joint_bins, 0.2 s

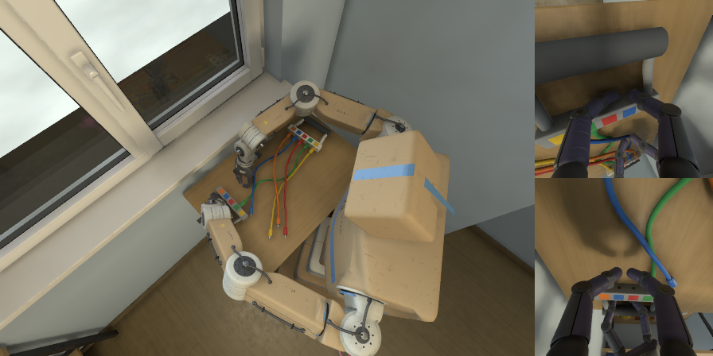R joints 102 10 -108 73 -62 13 3, 494 -93 47, 11 21 -97, -89 45 0, 5, tips 0 -10 146, 0 12 147. L joints 98 -1 -121 55 -37 21 -52, 548 5 21, 19 -42 -89, 81 -44 38, 14, tips 0 16 146, 0 -15 146. Torso joints 393. Base. Camera 241 261 1061, 15 -37 -92, -95 -32 -2

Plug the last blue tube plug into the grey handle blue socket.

129 128 129 130 127 129 126 32 128 128 128 128 128 128 128 129 127 128 128 130 126 32 128 128 128 128 128 128 128 128 128 128
